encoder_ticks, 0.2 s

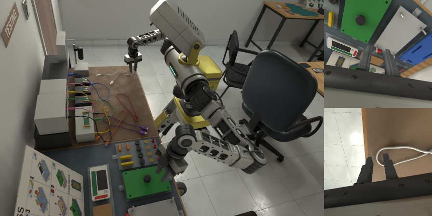R joints 103 118 -119 131 -106 85 -88, 196 -438 22, -6 -2 -100, 97 23 -7, 24. L joints 119 109 -98 128 -94 98 -147, 294 448 182, 25 7 -97, -26 97 0, 26. Torso joints 366. Base. Camera 523 797 902, -32 -65 -69, -94 30 15
3224,3393,693,3538,841,3015,1047,24,3400,3286,936,3502,982,3169,381,26,366,0,0,2048

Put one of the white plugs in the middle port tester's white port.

3224,3395,703,3541,847,3024,1046,24,3400,3286,936,3502,982,3168,381,26,366,0,0,2048
